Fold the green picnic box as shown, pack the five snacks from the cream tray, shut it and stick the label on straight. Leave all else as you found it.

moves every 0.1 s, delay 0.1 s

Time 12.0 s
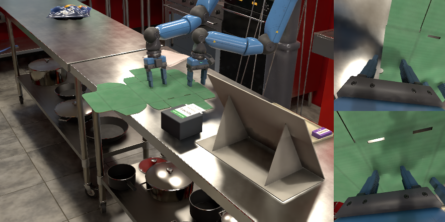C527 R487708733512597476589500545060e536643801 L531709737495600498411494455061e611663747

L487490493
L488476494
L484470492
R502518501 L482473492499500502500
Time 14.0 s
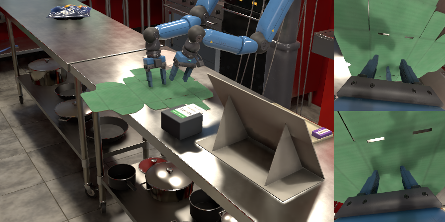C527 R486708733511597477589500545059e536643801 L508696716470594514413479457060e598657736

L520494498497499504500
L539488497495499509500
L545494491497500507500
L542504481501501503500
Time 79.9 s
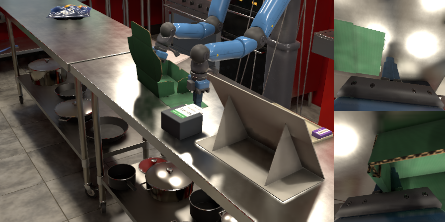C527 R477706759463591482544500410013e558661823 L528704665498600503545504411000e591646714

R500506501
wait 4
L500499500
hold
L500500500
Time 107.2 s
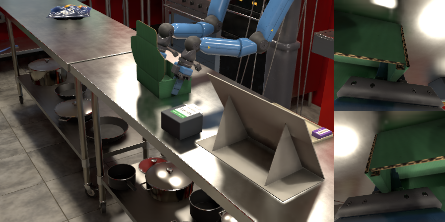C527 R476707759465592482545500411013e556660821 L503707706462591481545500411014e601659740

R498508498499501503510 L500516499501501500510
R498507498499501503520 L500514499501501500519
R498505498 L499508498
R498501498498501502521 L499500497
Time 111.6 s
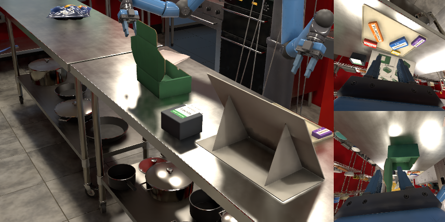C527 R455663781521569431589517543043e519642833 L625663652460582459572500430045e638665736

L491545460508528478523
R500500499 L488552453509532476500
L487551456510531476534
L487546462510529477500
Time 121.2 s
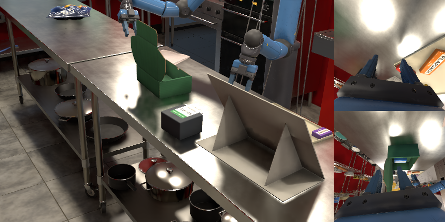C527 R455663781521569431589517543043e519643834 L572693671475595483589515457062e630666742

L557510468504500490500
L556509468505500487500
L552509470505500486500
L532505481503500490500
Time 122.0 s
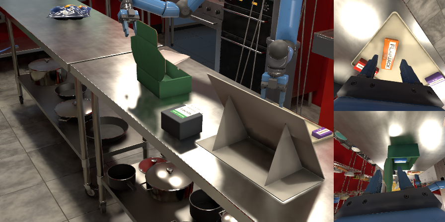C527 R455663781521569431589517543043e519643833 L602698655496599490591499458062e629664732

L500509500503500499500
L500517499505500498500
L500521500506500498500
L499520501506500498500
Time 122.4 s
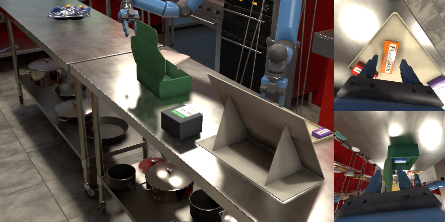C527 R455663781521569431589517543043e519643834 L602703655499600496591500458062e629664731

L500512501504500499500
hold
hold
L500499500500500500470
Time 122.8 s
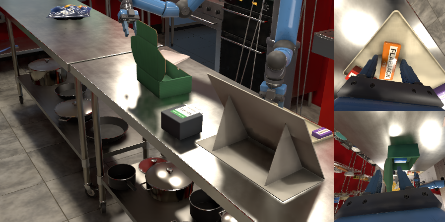C527 R455663781521569431589517543043e519643833 L602707655500600501591501458062e628663729

hold
L500500500
hold
hold
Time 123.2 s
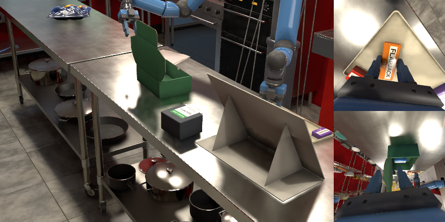C527 R455663781521569431589517543043e519643834 L602707655500600501591501458040e628663728

hold
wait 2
L500480500497500501490
L499461501494500502500
L492462507493502503500
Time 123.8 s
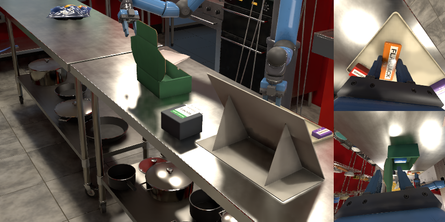C527 R455663781521569431589517543043e519643834 L602702655499600497591500458039e628663729

L482471515494505504500
L468476525494508505500
L456479534493510506500
L446482542493512505500
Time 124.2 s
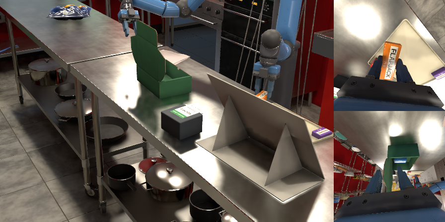C527 R455663781521569431589517543043e519643834 L591689663492599488586501450039e628665734

L439484548494514505500
L436487551495515505500
L435489551496514504500
L437493549497513503500
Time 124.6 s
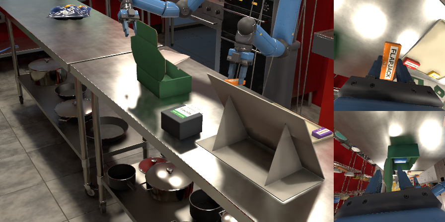C527 R455663781521569431589517543043e519643833 L565683684482597481574500433039e627665741

L439496546498512502500
L440498546500510499500
L437499547502509497500
L433500549505510494500
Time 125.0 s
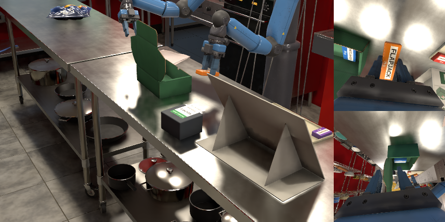C527 R455663781521569431588517543043e519643833 L538681704480596482562498422039e617664742

L431501551506510492500
L432501550507509491500
L436500548507508491500
L445500541506507492500
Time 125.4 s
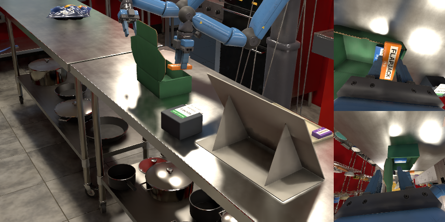C527 R455663781521569431589517543043e519643833 L509682726491599493551498414039e592654742

L455502534506506493500
L470504523504504496500
L483509512503502498500
L493525504
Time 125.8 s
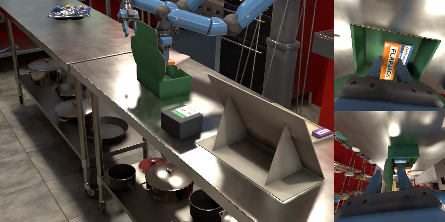C527 R455663781521569431589517543043e519643834 L492684738500600500544500410039e571639745

L498540501
L501542500
L500535500
L500528500
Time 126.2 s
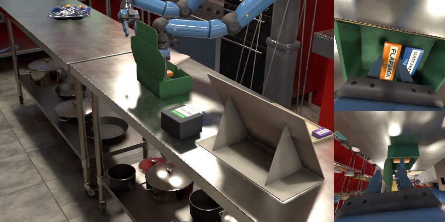C527 R455663781521569431589517543043e519643833 L491700739500600501544501410039e570638745

L500522500500500500510
L500512500
hold
L501499500
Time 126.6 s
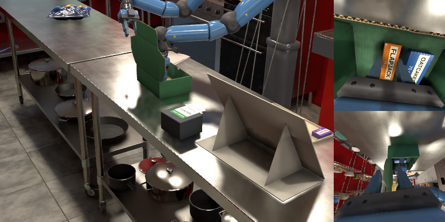C527 R455663781521569431589517543043e519643834 L490707739501600501544501410039e569637745

hold
hold
hold
hold
L500468500
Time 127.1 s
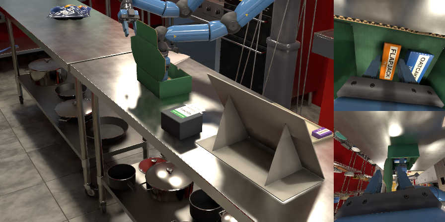C527 R455663781521569431589517543043e519643834 L491707739500600501544501410049e569637745

L500439499
L503444497499498501500
L509466492499496501503
L520484479499489503500
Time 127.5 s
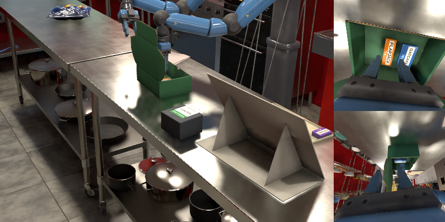C527 R455663781521569431589517543043e519643834 L491688738499600500546501411049e571639745

L533494464498482505505
L546499451497475507500
L555500441496470509500
L560500436497467509500
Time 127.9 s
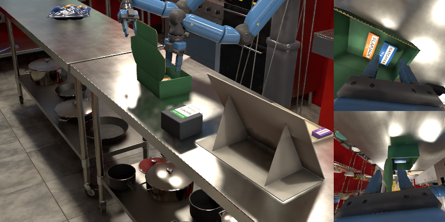C527 R455663781521569431589517543043e519643834 L507685721490599495570503428054e584650741

L562500435497466507505
L559501438498468505500
L554502443500471503500
L549503447502473501500
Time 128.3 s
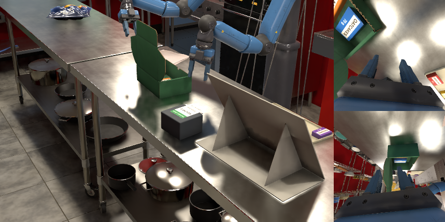C527 R455663781521569431588517543043e519643833 L533685694484598486594511469059e605660736

L547506448503474500504
L547510449504474499500
L547513449505473498500
L547515450506472497500
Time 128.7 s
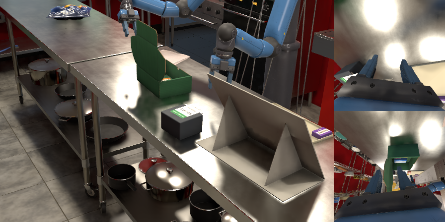C527 R455663781521569431589517543043e519643834 L553688672490599487599511508063e613661731

L547516450507472497504
L547518450509472496500
L543518453509474496500
L527511471506483497500
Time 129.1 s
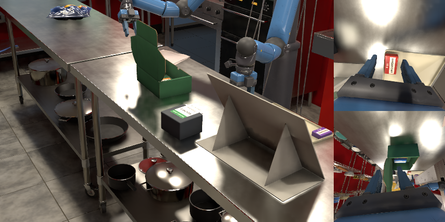C527 R455663781521569431589517543043e519643834 L573696651498600497588503548067e615659720

L510503490
hold
hold
hold
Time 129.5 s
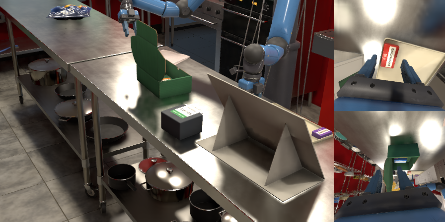C527 R455663781521569431589517543043e519643833 L578698646500600501582500557067e616656714

hold
L500509499
L500518499
L501520500
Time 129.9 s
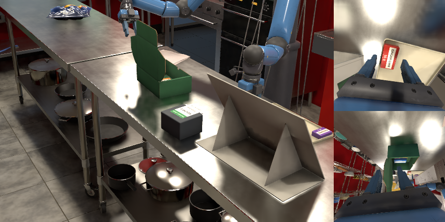C527 R455663781521569431589517543043e519643834 L578700646500600501582499557067e616656714

L501517501
L500510501
hold
hold
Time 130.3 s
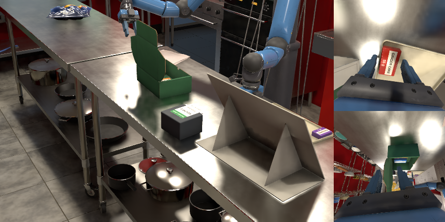C527 R455663781521569431589517543043e519643833 L578706646500600501582499557067e616657715

L500500500500500500471
hold
hold
hold
hold
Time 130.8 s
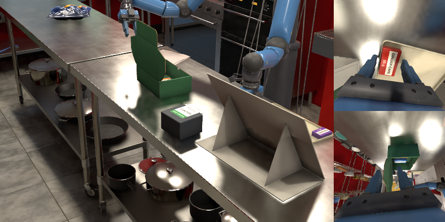C527 R455663781521569431589517543043e519643834 L578707646500600501582499557063e616657715

hold
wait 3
L501500500500500500490
hold
hold
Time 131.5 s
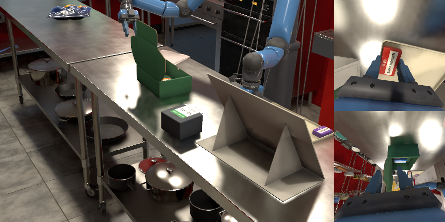C527 R455663781521569431589517543043e519643834 L578706646500600500582500557046e616657715

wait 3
L500490500
L500480500
L500476499
L500478500
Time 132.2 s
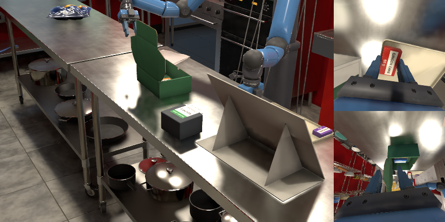C527 R455663781521569431589517543043e519643834 L578702646500600501582500557046e616657715

L500486500
hold
hold
hold
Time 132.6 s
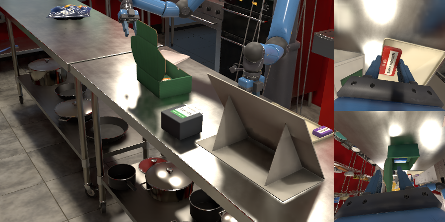C527 R455663781521569431589517543043e519643834 L578696646500600501582500557046e616656714

L481488519495513503500
L461477538490525506500
L453474546490530506500
L453476546492530505500
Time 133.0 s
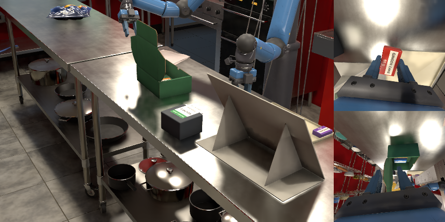C527 R455663781521569431588517543043e519643833 L567690656494599492593509535046e615659720

L453480546493529504500
L453484545494529503500
L452489544496528501500
L451494545497528500500
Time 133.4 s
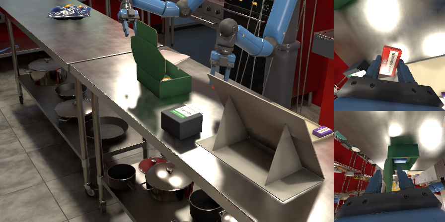C527 R455663781521569431589517543043e519643834 L547682676484598486598515490046e612660729

L447497550499531498500
L443498555500534495500
L439499558501536492500
L438501558502537490500
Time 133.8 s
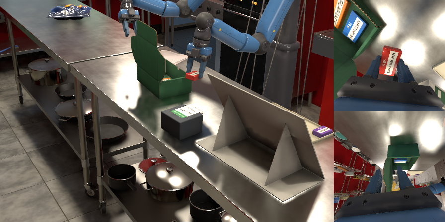C527 R455663781521569431588517543043e519643833 L523681698485599492584509446046e600657733

L443501553503534490500
L452501545503529491500
L468504531502521494500
L483510518501512497500
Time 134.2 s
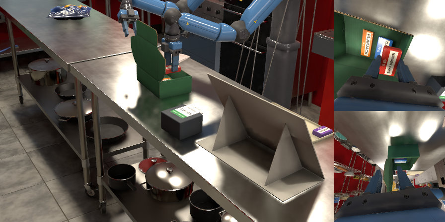C527 R455663781521569431589517543043e519643834 L500682719498600500550501413046e578645736

L493526507
L499540502500501500500
L501540500
L500530500500500501510
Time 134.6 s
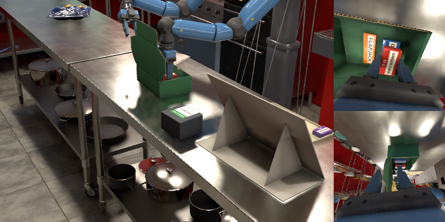C527 R455663781521569431589517543043e519643834 L497695723501600501544500410046e575641738

L500515500
L501504500500500500500
hold
hold
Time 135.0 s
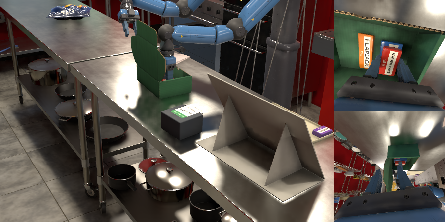C527 R455663781521569431589517543043e519643833 L497701723500600501544501410054e575642738

hold
hold
L500500500
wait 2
L500470500
L501445498
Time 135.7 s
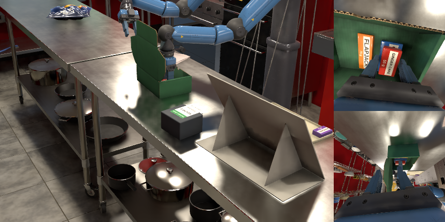C527 R455663781521569431589517543043e519643833 L497701722500600501544501410056e575642738

L505458493
L513484487499500501503
L524496475
L534498462498500502507
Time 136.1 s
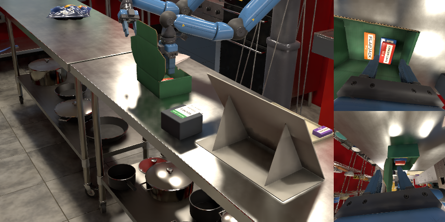C527 R455663781521569431589517543043e519643834 L499685720499600500544500410056e576643737

L543499451498500503500
L550499445498500504503
L555499440497500503500
L557500437497500503504
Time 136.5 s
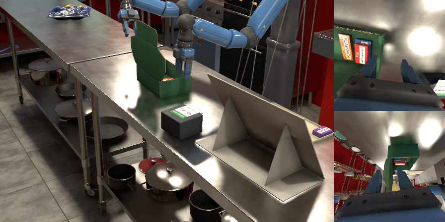C527 R455663781521569431589517543043e519643834 L517685700494600497544500410066e590652731

L556500438498500502500
L555500439498500502500
L551501443
L547502447499500500505
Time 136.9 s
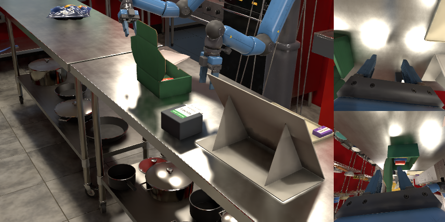C527 R455663781521569431589517543043e519643834 L542684673489599494544499410070e604656724

L544503450
L543505451500500498503
L543507451
L543509451501500498503
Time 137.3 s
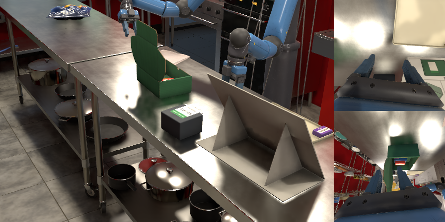C527 R455663781521569431589517543043e519643834 L562686651490599494543499410078e611655715

L543512452501499497500
L543513451501499497500
L543514451501499497500
L543515452502500496505
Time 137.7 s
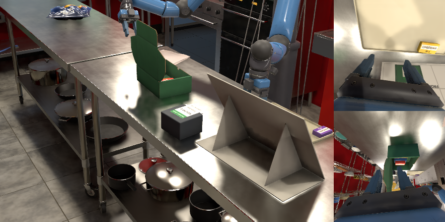C527 R455663781521569431589517543043e519643834 L581691629493600497544500410081e616650703

L540515455502500496500
L536514458502499496500
L526510470501499497500
L512504487500500498500
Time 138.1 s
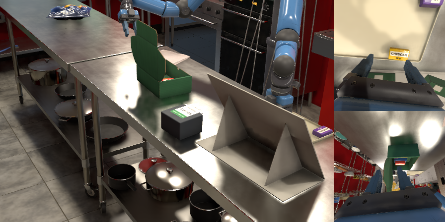C527 R455663781521569431589517543043e519643834 L598698610498600501545501411086e619638687

hold
hold
hold
hold
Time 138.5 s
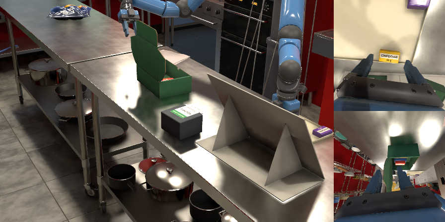C527 R455663781521569431589517543043e519643833 L602699607500600501545501411086e620635684

L500508500500498500500
L502517501500497500500
L502519502500497500500
L502517502500497500500
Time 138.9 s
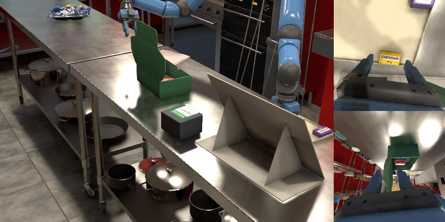C527 R455663781521569431589517543043e519643834 L602703607500600501547501412086e620635684

L501510502
L500503501499499500500
hold
L500499500500500500471
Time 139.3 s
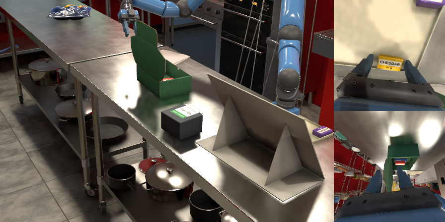C527 R455663781521569431589517543043e519643834 L602708607500600501549500413086e620635684

hold
L501500500
hold
hold
